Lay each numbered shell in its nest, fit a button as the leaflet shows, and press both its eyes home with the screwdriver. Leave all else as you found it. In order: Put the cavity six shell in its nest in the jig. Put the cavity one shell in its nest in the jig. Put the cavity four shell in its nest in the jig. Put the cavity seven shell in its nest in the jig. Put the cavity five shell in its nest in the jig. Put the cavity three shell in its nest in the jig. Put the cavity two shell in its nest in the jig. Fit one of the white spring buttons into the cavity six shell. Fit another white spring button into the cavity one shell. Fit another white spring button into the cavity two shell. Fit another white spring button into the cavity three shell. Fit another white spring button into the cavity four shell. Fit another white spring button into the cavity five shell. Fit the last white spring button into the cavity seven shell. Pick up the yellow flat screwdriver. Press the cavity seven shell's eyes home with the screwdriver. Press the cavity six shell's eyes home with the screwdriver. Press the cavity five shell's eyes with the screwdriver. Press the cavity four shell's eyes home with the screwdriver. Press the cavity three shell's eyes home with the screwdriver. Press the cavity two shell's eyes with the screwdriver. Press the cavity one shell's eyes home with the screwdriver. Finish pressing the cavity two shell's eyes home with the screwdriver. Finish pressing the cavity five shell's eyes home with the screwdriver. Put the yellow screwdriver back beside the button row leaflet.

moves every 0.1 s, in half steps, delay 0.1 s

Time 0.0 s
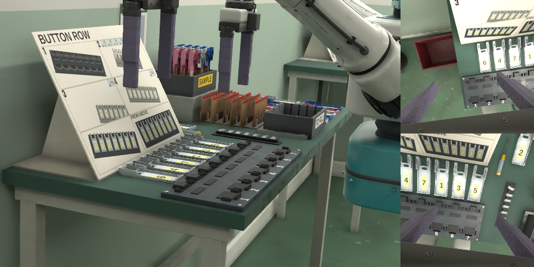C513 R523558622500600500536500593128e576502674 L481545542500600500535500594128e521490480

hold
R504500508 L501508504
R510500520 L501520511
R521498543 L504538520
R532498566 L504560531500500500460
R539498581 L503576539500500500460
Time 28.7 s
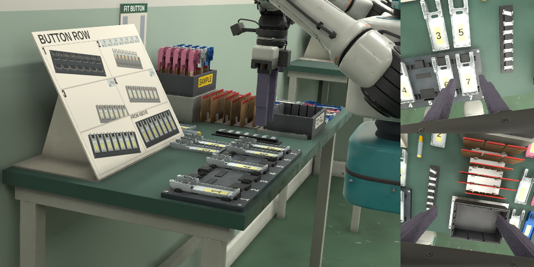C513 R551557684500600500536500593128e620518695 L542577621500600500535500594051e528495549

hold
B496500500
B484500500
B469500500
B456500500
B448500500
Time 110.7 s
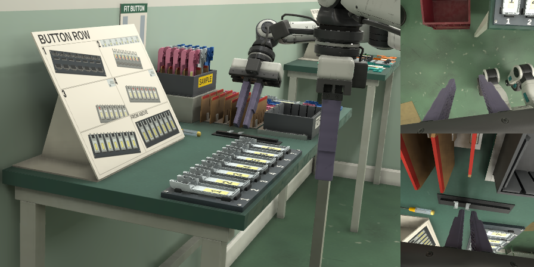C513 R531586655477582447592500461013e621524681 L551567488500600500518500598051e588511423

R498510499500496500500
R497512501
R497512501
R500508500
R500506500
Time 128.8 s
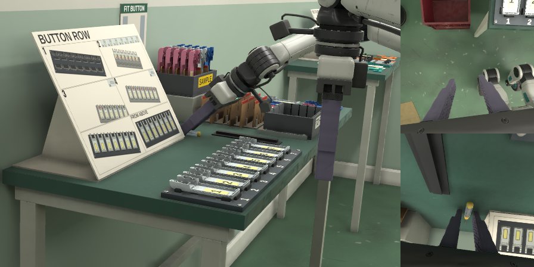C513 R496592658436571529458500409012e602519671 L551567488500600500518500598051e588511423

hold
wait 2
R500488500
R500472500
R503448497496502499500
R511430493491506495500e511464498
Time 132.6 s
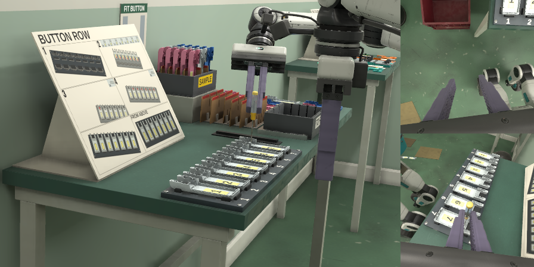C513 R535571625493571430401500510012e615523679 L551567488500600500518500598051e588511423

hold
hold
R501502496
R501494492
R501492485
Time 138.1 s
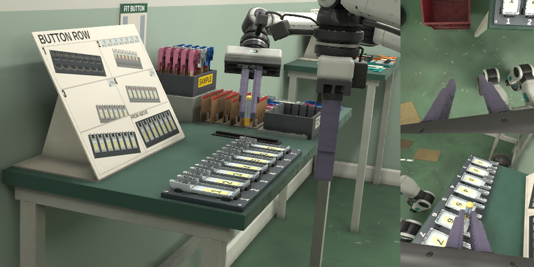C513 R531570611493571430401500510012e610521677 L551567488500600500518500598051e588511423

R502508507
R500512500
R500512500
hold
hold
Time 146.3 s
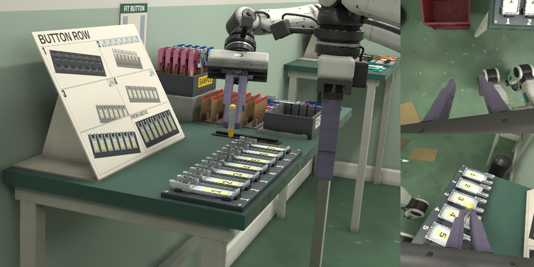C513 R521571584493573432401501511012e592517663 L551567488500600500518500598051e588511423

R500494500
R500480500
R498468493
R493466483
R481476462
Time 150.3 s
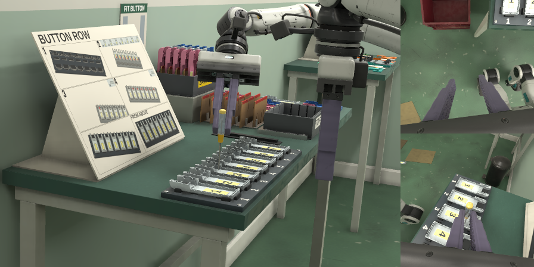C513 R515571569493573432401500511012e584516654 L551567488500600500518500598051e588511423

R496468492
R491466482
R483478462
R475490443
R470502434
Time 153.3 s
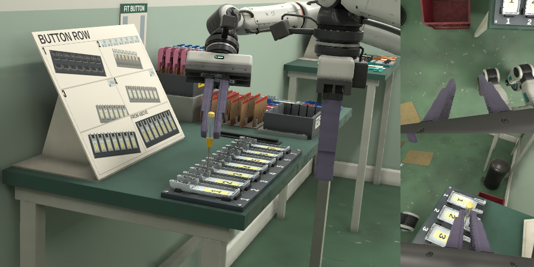C513 R510570555493574433401500511012e577516643 L551567488500600500518500598051e588511423

R500512500
R500512500
R500510500
hold
hold
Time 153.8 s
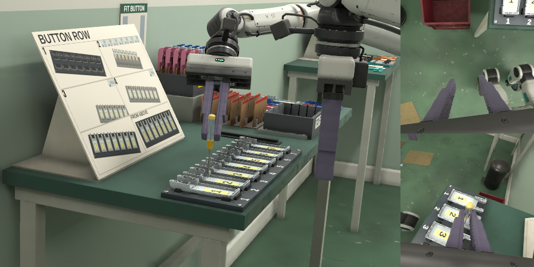C513 R510571555493573432401500511012e577517643 L551567488500600500518500598051e588511423

R500494500
R501480498
R496468492
R493466483
R483476462
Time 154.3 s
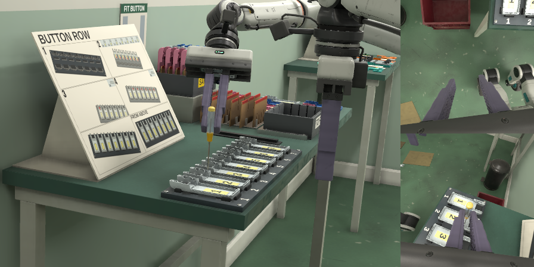C513 R509566553493574433401500510012e576514640 L551567488500600500518500598051e588511423

R474488442
R470504433
R471514437
R480522461
R493526485
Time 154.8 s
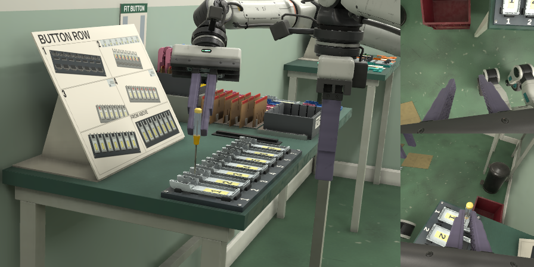C513 R503567538494574433401501510012e570517625 L551567488500600500518500598051e588511423

R498522499
R499518502
R500514500
R500512500
R500514500
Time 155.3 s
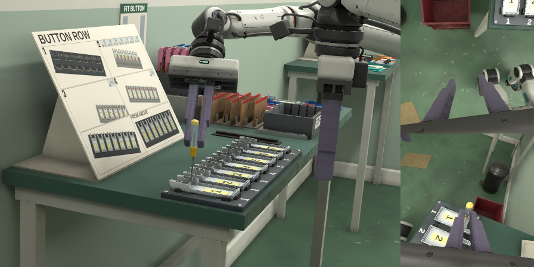C513 R502571538493573432401500511012e570519625 L551567488500600500518500598051e588511423

hold
hold
R501502498
R500494494
R501492485
R500492483
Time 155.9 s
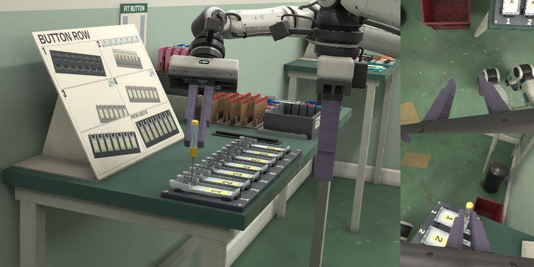C513 R502570537493574433401500511012e570518624 L551567488500600500518500598051e588511423

R500500487
R499508496
R500512500
R501512503
R501510503
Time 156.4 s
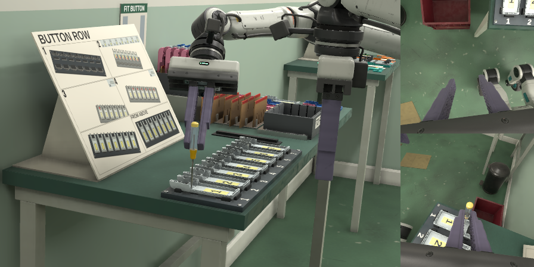C513 R502571535493573432401500511012e569519623 L551567488500600500518500598051e588511423

R499510502500500500500
R500510500
hold
R500508500
R502500505
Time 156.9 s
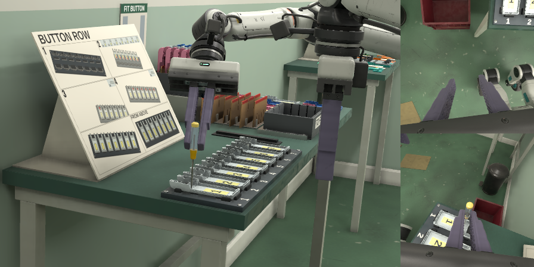C513 R502571535492573432401500511012e569519624 L551567488500600500518500598051e588511423

R504492512
R509490524
R511494529
R508502520
R502508507
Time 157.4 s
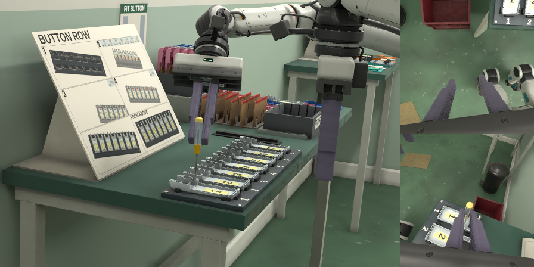C513 R504570540492573432401500511012e571517629 L551567488500600500518500598051e588511423

R500512500
R500514500
hold
hold
hold
R501494498
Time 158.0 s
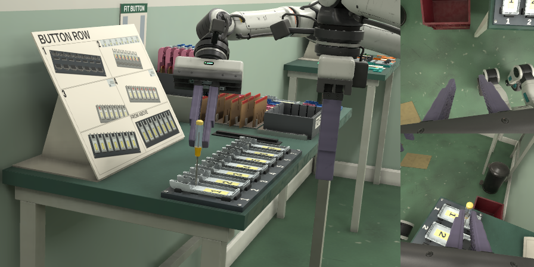C513 R504571540492573432401500511012e571518629 L551567488500600500518500598051e588511423

R500480500
R501468503
R504466508
R507476522
R512490532
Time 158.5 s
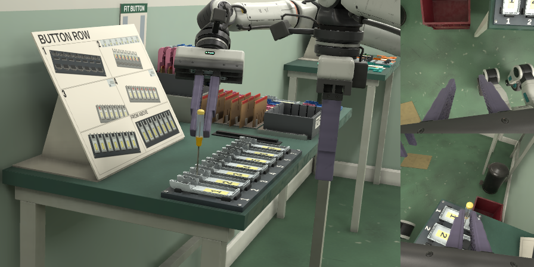C513 R505565542493573432401500511012e572515631 L551567488500600500518500598051e588511423

R515504537
R513512534e514496532
R509520522
R503524510
R499522502
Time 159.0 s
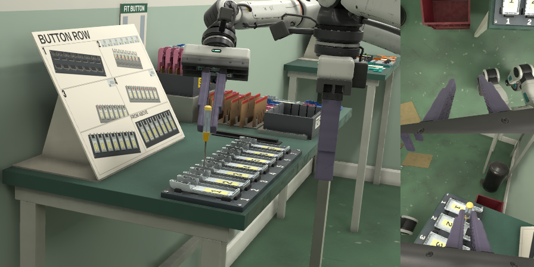C513 R508568550493573432401500511012e575515638 L551567488500600500518500598051e588511423

R500514500
hold
R500502500
hold
hold
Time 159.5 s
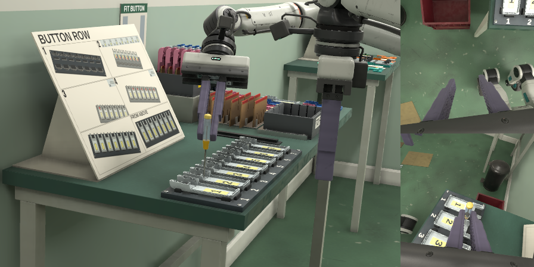C513 R508570550493573432401500511012e575516638 L551567488500600500518500598051e588511423

R501500498
R499502496
hold
R500506500
R500510500
R500512500
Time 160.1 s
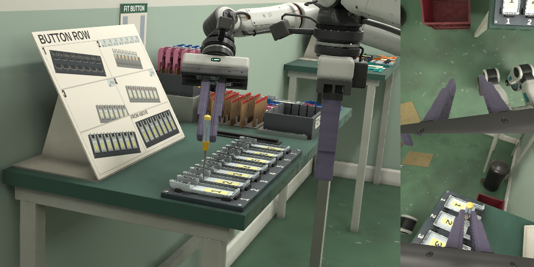C513 R508571549493573432401500511012e574516638 L551567488500600500518500598051e588511423

R500510500
R500510500
hold
hold
R500494500
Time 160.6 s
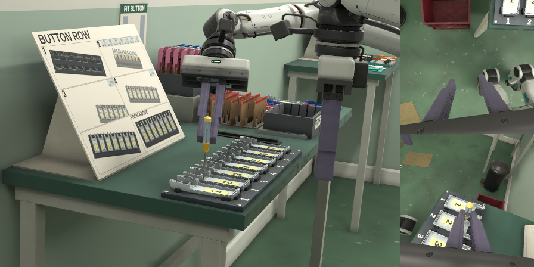C513 R508571549492573432401500511012e574517638 L551567488500600500518500598051e588511423

R500480500
R502468507
R508466520
R519476549
R529488576
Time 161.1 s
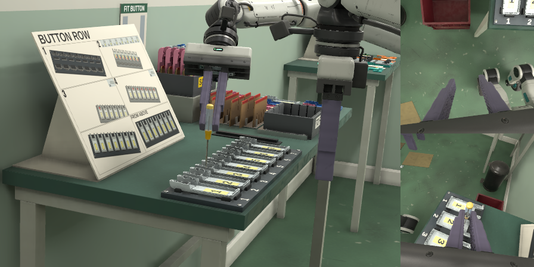C513 R510565554492573432401500511012e577513642 L551567488500600500518500598051e588511423

R531496581
R528498571
R526500566
R524502565
R524502565
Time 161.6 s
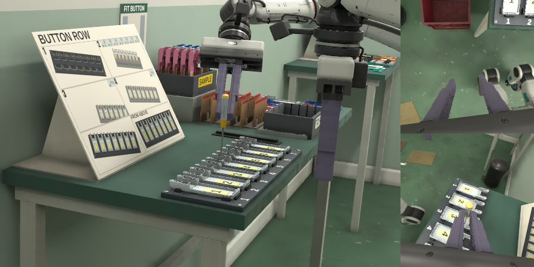C513 R518564575492573432401500511012e588514658 L551567488500600500518500598051e588511423

R525500564
R526500564
R525502564
R525508564
R523514561
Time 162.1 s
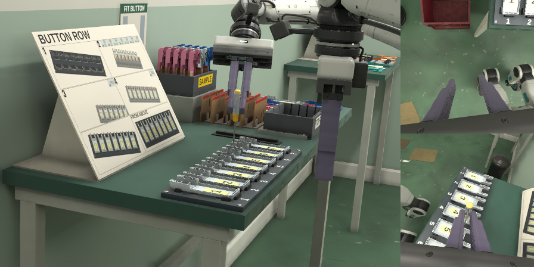C513 R524565592492573432401500511012e598516668 L551567488500600500518500598051e588511423

R515520541
R508524520
R502520505
R500514500
hold
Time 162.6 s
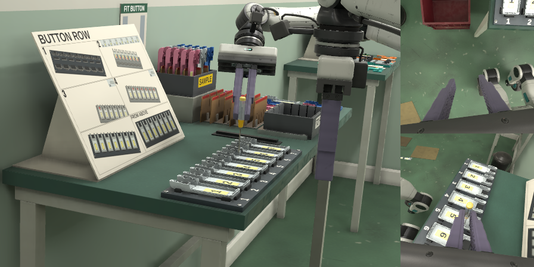C513 R527570598493573432401500511012e602519671 L551567488500600500518500598051e588511423

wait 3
R500500500
R500504500
R500506500
R500510500
R500512500
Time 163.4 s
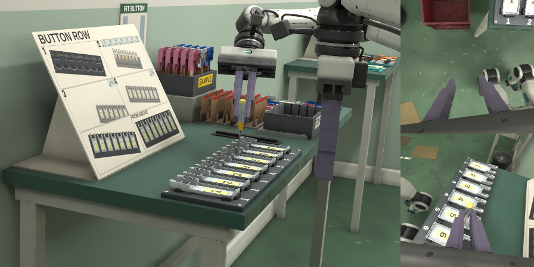C513 R527571598493573432401500511012e602519671 L551567488500600500518500598051e588511423

R500510500
R500510500500500500500
hold
hold
R501498498
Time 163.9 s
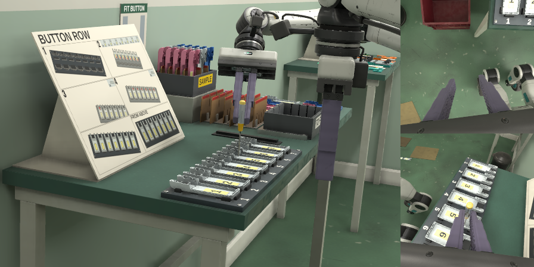C513 R527571598492573432401500511012e602520672 L551567488500600500518500598051e588511423

R500482500502498501500
R494458511509494505500e497470490
R490442524518490510500e491454482
R481458542530480517500
R473486558541474523500
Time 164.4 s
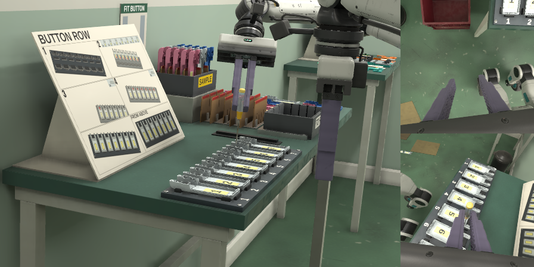C513 R525562602492578439400493504012e600512668 L551567488500600500518500598051e588511423

R470502568545470524500
R469504570547470525500
R468504569548470527500
R466504569548470527500
R466502569546470526500
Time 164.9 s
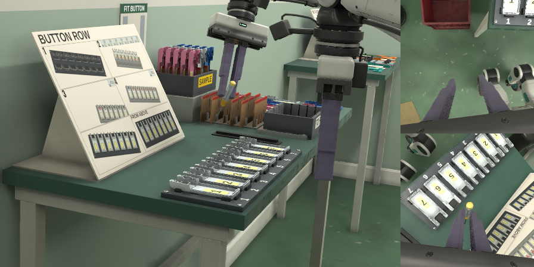C513 R517562620484595473408476469012e598505663 L551567488500600500518500598051e588511423

R466500569546470526500
R466500567546470526500
R464498566546470526500
R464498566546470526500
R463496565546470526500e521492512
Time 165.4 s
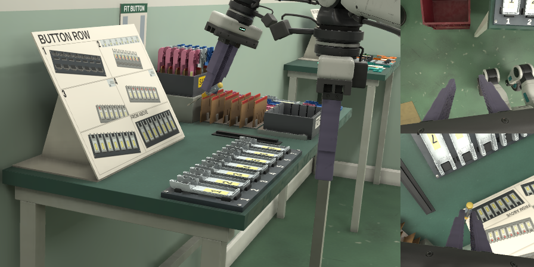C513 R507562639463593508429477434012e601503665 L551567488500600500518500598051e588511423

R463496563546470526500
R464502562544470526500
R467524558540472525500
R473548548535478521500e512538525
R483568526521486514500e501550522
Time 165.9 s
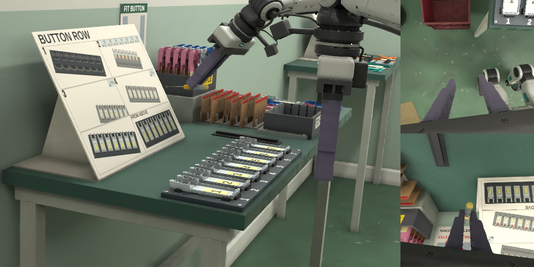C513 R498565656438573528454496411012e606507670 L551567488500600500518500598051e588511423

R493578508509494505500
R499578502
R502572501
R500552500
R500532500
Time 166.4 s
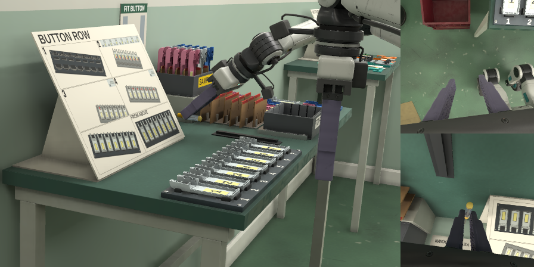C513 R496585658434569531458500409012e603517672 L551567488500600500518500598051e588511423

R500514500
hold
hold
R500502500
R500506500
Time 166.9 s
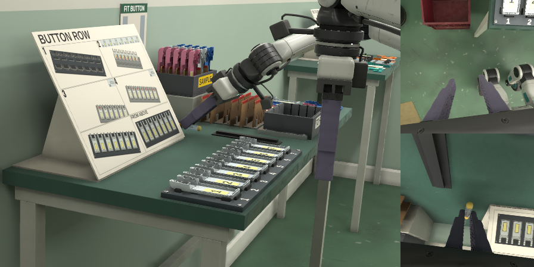C513 R496588658434569530458500409012e603518672 L551567488500600500518500598051e588511423

R500512500
R500516500
R500512500
R500508500500500500515
hold
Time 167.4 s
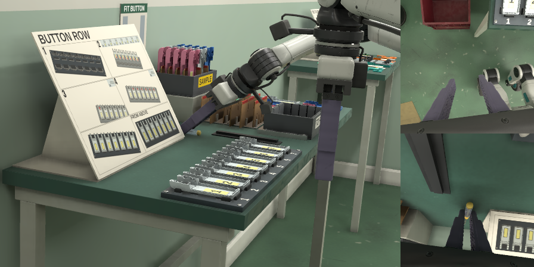C513 R496591658434569531458500409012e602519672 L551567488500600500518500598051e588511423

hold
hold
hold
hold
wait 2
R500488500e503488499
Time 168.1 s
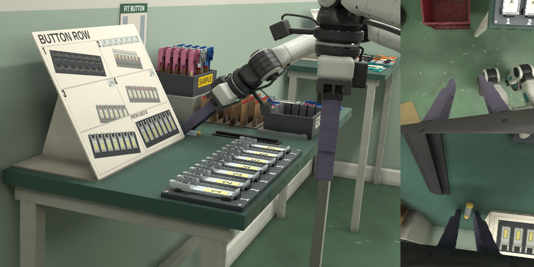C513 R496592658434569531458500409027e602519672 L551567488500600500518500598051e588511423

R503474499e506482500
R513454500e521478507
R527438507e535474514
R552436509
R573444504
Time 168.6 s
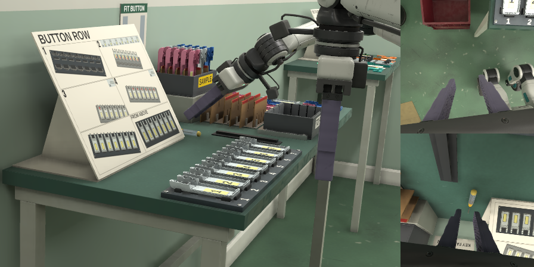C513 R502578659434568530458500409027e610514675 L551567488500600500518500598051e588511423

R580448488
R576448471
R566452457e533486507
R552460453e517478500
R535472461
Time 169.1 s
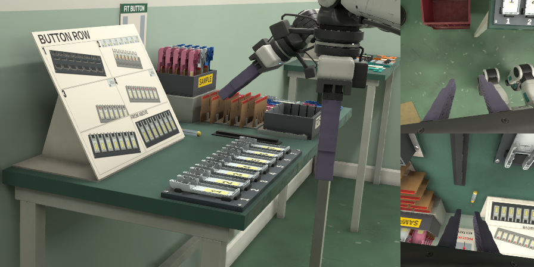C513 R522565651433568530458500409027e623511679 L551567488500600500518500598051e588511423

R519484475
R508494488
R502498494
hold
hold
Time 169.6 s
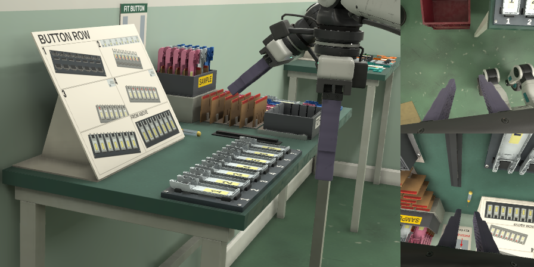C513 R524563647434569530458500409027e622509678 L551567488500600500518500598051e588511423

hold
hold
hold
hold
hold
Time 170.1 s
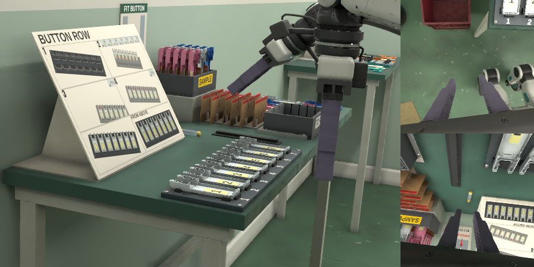C513 R524563647434569530458500409027e622509678 L551567488500600500518500598051e588511423

hold
hold
hold
hold
hold
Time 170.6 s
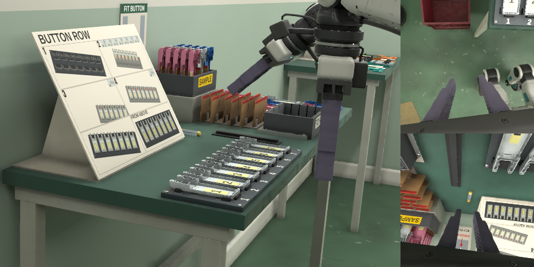C513 R524563647434569530458500409027e622509678 L551567488500600500518500598051e588511423

done
